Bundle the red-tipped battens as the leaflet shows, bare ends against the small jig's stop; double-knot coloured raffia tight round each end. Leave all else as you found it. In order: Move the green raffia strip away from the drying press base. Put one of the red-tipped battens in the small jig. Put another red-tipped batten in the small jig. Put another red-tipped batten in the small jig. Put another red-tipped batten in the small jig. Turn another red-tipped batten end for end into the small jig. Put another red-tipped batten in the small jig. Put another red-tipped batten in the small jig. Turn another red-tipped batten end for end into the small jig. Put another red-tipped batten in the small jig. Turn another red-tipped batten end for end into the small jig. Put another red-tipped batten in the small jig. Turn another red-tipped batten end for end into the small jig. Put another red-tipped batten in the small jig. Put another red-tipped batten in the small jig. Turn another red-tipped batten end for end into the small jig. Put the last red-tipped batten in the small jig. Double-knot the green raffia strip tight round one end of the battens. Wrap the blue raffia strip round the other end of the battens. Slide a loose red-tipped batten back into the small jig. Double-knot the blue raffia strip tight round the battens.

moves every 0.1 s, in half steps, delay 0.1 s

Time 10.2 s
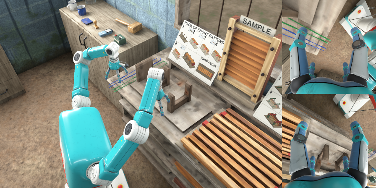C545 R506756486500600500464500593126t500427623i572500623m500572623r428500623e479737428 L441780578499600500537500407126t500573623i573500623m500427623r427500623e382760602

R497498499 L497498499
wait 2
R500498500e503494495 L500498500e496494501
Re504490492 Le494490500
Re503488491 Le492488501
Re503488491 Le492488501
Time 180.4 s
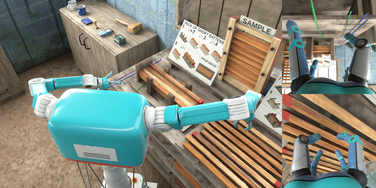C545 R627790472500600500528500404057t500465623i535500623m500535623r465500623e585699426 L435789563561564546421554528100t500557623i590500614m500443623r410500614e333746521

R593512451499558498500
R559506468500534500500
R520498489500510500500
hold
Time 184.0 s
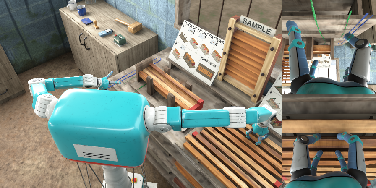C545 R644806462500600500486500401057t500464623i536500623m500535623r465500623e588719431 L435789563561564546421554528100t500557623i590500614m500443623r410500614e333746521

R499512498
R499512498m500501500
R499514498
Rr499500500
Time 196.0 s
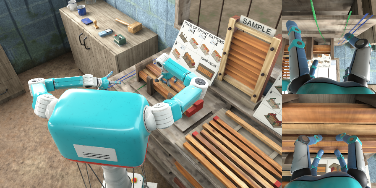C545 R531785562522596517510481598049t500468622i532500622m500530622r469500622e560735494 L435789563561564546421554528100t500557623i590500614m500443623r410500614e333746521

R499474498488502514500
R500466500483500520500t500502500i498500499
R500470500485500519500t500499501i501500501m500502501r499500501
R500482500493500511500t500498501i502500501r498500500
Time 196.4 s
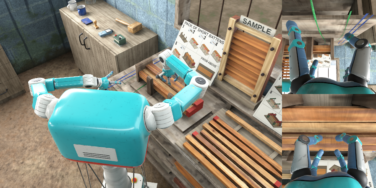C545 R531780562512599508512490599048t500469622i530500622m500530622r469500622e560733495 L435789563561564546421554528100t500557623i590500614m500443623r410500614e333746521

Rt500497501i503500501m500503501
Rr498500500
hold
R499500498
R499506498e498514501 L499496498e499502503
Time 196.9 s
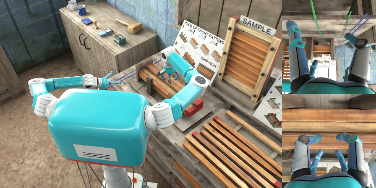C545 R530779563507600505513494599053t500467623i533500623m500533623r467500623e559732496 L435789563561564546421554528100t500557623i590500614m500443623r410500614e333746521

R501512497e497528499 Le499504504
R501520497e496540499 Le497508505
R499524498e496544501 L502494499e498512507
R499532498e496550501 Le497514509
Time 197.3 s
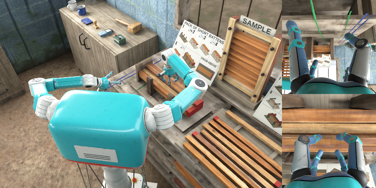C545 R531783562507600505513494599053t500467623i533500623m500533623r467500623e559738496 L435789563561564546421554528100t500557623i590500614m500443623r410500614e333747522

R499534498e496552501 L499494498e497514509
R499546498e496558501 Le496516508
R499562498m500501502r500500502e494564500 Le497516509
R501576497e493568498 Le499516509
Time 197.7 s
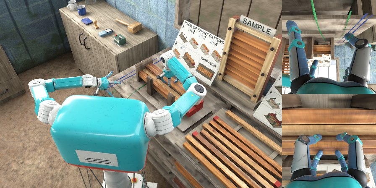C545 R530785563509599509513490599053t500467623i533500623m500533621r466500620e558747496 L435788562561564547421554529100t500557623i590500614m500443623r410500614e332750524

R504504507498500501500t500499500i502500501m500503504r499500505e500500500 L504502507e500500500
hold
R504506505t500499500i501500500m500503503r499500504
Ri499500500m500499500r501500501 L498500494
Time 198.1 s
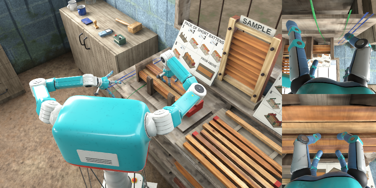C545 R531784564510599509513489599058t500464623i536500623m500536624r464500623e558748497 L435789563561564546421554528100t500557623i590500614m500443623r410500614e332751524

hold
R501508497m500499499
R503496497494500506500e504488499
R506480494491500511500m500500499e510468499
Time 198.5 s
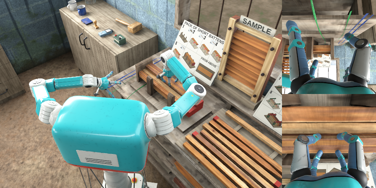C545 R531784564510599509513490599057t500465623i535500623m500535624r465500623e558748497 L435789563561564546421554528100t500557623i590500614m500443623r410500614e332751524

R513460483488500514500e520456491
R521448468488500514500r500500499e531448484
R535452445493500511500t500499500e552450460
R549462423e571452433
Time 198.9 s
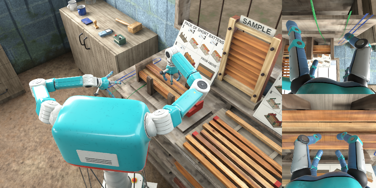C545 R533778560501600501513499599056t500465623i535500623m500535623r465500624e562739495 L435789563561564546421554528100t500557623i590500614m500443623r410500614e332751524

R564476406r499500500e577466412
R574486396e572478399
R579494395e565476389
R584498395498500501500
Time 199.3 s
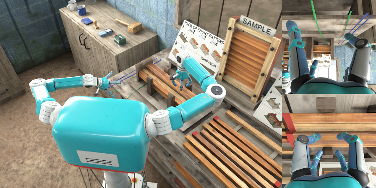C545 R546772541499600500513500599057t500464623i535500623m500535623r465500623e578732477 L435789563561564546421554528100t500557623i590500614m500443623r410500614e332751524

R585500397
R588504402
R596514414
R604524426
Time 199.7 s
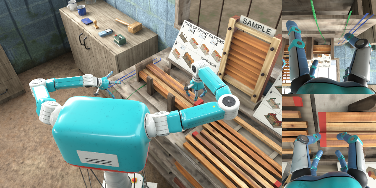C545 R567773516499600500513501599057t500464623i535500623m500535623r465500623e587723450 L435789563561564546421554528100t500557623i590500614m500443623r410500614e332751524

R608530432
R611530433
R611530435500500500500
R611530435
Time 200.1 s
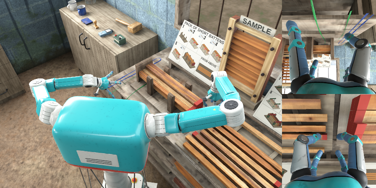C545 R588779502499600499513501599057t500464623i535500623m500535623r465500623e585712432 L435789563561564546421554528100t500557623i590500614m500443623r410500614e332751524

R611532433
R609532433
R611532439501500497500
R614532444503500497500
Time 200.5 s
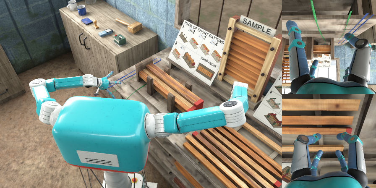C545 R615787486499600499513501599057t500464623i535500623m500535623r465500623e583707427 L435789563561564546421554528100t500557623i590500614m500443623r410500614e332751524

R616534448505500496500
R616532448504500494500
R611522452504500492500
R605514456
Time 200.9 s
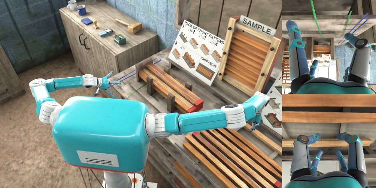C545 R640794474502600502513497599057t500464623i535500623m500535623r465500623e586715429 L435789563561564546421554528100t500557623i590500614m500443623r410500614e332751524

R570506471503500495500
hold
R503496497499500498500
hold
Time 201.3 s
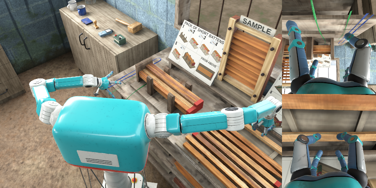C545 R652796469504600504513496599057t500464623i535500623m500535623r465500623e588724433 L435789563561564546421554528100t500557623i590500614m500443623r410500614e332751524

hold
hold
hold
R518524490502500499500
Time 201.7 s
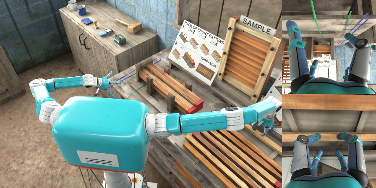C545 R652796469504600503513496599057t500464623i535500623m500535623r465500623e588725434 L435789563561564546421554528100t500557623i590500614m500443623r410500614e332751524

R535550485501500497500
R526556490
R510540497
R505530503 L500498500
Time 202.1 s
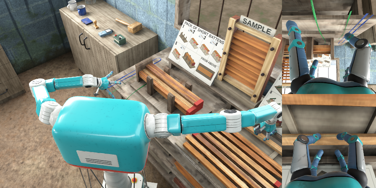C545 R656804466505600504513496599055t500464623i535500623m500532622r468500623e589733437 L435789563561564546421554528100t500557623i590500614m500443623r410500614e332751524

R504524505m500504501r496500500
R502520508m500505501
R502522508499500503500m500506501r495500500
Rr494500500
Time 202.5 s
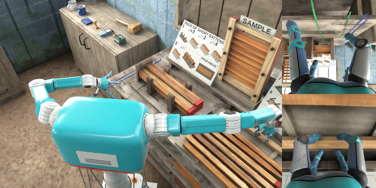C545 R656808466507600505513494599056t500464623i535500623m500533623r467500623e589736437 L435789563561564546421554528100t500557623i590500614m500443623r410500614e332751524

Rm500505500
Rr494500500
Rm500505500r493500500
R502510508
R502496508r492500500
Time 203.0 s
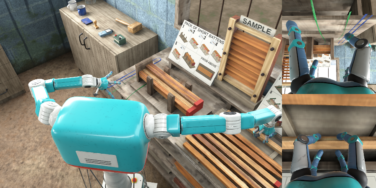C545 R656808466508599506513493599057t500464623i535500623m500534623r467500623e589735436 L435789563561564547421554528100t500557623i590500614m500443623r410500614e332751524

R502480508
R503478510r492500500
Rr492500500
Rm500505500r492500500
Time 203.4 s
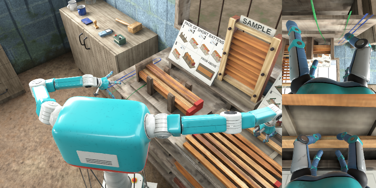C545 R656806466506600504513495599057t500464623i535500623m500535623r466500623e589734436 L435789563561564546421554528100t500557623i590500614m500443623r410500614e332751524

Rr492500500
hold
R506494511
R507498515501498502500m500506499r492500500
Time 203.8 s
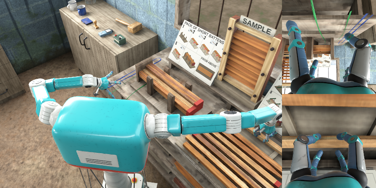C545 R656806466505600504513495599057t500464623i535500623m500534623r465500623e589735437 L435789563561564546421554528100t500557623i590500614m500443623r410500614e332751524

R507502515
R507508515
R507512515r491500500
R505516515m500508500
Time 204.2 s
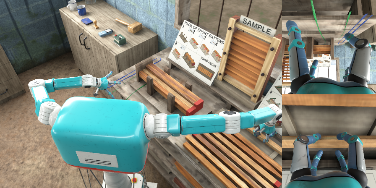C545 R656807466506600505513495599056t500464623i535500623m500533622r466500623e589736438 L434789562561564547421555529100t500557623i590500614m500443623r410500614e332751524

R505518515m500509501
hold
Rm500509501
hold
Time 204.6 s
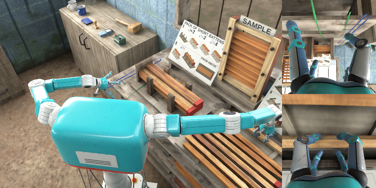C545 R656807466508600506513493599057t500464623i535500623m500534623r466500623e589736437 L434789562561564547421555529100t500557623i590500614m500443623r410500614e332751524

R504514513498498507500r490500500
R506510511501498502500m500509500
R501502510503500497500
R501494508506500494500m500508500
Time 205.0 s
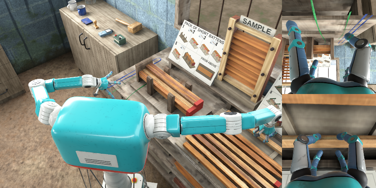C545 R656807466511599508512491599058t500464623i535500623m500536623r465500623e589733434 L435789563561564546421554528100t500557623i590500614m500443623r410500614e332751524

R498486507508498493500
R497484505511498490500m500506500
R499492503513500487500m500504500
R499500503512500486500m500502500r496500501
